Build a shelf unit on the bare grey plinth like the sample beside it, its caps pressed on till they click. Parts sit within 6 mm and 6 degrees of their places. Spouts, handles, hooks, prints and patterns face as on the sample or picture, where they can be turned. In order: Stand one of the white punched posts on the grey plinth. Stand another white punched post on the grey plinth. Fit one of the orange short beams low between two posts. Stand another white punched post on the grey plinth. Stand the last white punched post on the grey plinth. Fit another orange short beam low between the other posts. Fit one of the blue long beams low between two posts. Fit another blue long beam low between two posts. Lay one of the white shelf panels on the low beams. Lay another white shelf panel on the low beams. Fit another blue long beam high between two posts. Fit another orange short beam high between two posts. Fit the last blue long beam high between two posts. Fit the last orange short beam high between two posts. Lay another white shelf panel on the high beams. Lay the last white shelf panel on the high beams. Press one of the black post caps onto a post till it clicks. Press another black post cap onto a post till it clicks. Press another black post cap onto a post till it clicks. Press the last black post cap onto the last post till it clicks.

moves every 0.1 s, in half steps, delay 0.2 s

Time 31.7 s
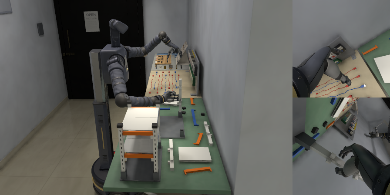C521 R552687720600501495505502600041t515519624i523574625m507574626r490541564l478539558e453657643 L555635843500600500400500503096t515512623i523394624m506394625r490460566l479461560e485630893

Rr500499501
Rr500499501
hold
R498500498
R494500499
R486498500
R476494500
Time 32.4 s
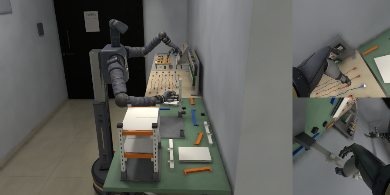C521 R552687720600501495505502600041t515519624i523574625m507574626r490540566l479539559e452657642 L555635843500600500400500503096t515512623i523394624m506394625r490460566l479461560e485630893

R461492498500502502500
R449490498505504503500
R448492494509510507500
R459494486516518512500
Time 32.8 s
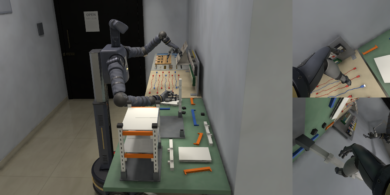C521 R546686720600502494506502600041t515519624i523574625m507575626r490540566l479539559e448654640 L555635843500600500400500503096t515512623i523394624m506394625r490460566l479461560e485630893

R474498480520524513500
R488504474521526515500
R499506466523526517500
R506508461523526515500
